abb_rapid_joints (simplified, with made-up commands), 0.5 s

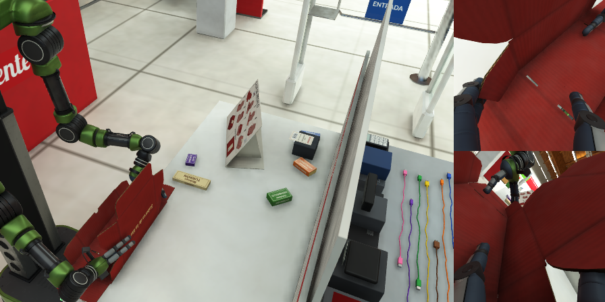R joints 11 19 51 53 -95 -77, 562 -85 75, 27 96 0, 53 -15 83, 126, tips 0 -75 146, 12 74 147, -12 74 147. L joints 13 0 92 48 -107 22, 503 166 46, 47 -42 -77, -73 -68 -7, 126, tips 0 75 146, 12 -77 145, -12 -74 146. Torso joints 686. Base. Camera 1169 -736 1261, -26 72 -65, 92 38 6
T_ROB_R: MoveAbsJ [11.2,19.2,50.6,52.9,-95.3,-77.1], v10, fine, tool0;
T_ROB_R: g_MoveTo 126.1;
T_ROB_R: Set_thumb [0.0,-74.7,146.1];
T_ROB_R: Set_index [11.5,73.8,146.8];
T_ROB_R: Set_middle [-11.5,74.2,146.7];
T_ROB_L: MoveAbsJ [13.3,-0.4,91.9,48.4,-107.3,21.9], v10, fine, tool0;
T_ROB_L: g_MoveTo 126.1;
T_ROB_L: Set_thumb [0.0,75.3,145.8];
T_ROB_L: Set_index [11.5,-76.6,145.1];
T_ROB_L: Set_middle [-11.5,-73.8,146.4];
Set_torso [686.4];
Set_base [0.0,0.0,0.0];

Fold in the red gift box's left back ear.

T_ROB_R: MoveAbsJ [11.1,18.8,50.7,51.8,-93.8,-77.7], v20, fine, tool0;
T_ROB_R: Set_thumb [0.0,-99.7,130.1];
T_ROB_R: Set_index [11.5,72.9,146.6];
T_ROB_R: Set_middle [-11.5,73.2,147.0];
T_ROB_L: MoveAbsJ [-8.7,-6.7,101.2,44.1,-87.3,53.5], v200, fine, tool0;
T_ROB_L: Set_thumb [0.0,75.5,145.7];
T_ROB_L: Set_index [11.5,-73.4,146.8];
T_ROB_L: Set_middle [-11.5,-73.7,146.4];
Set_torso [685.5];
Set_base [-0.1,0.0,0.0];
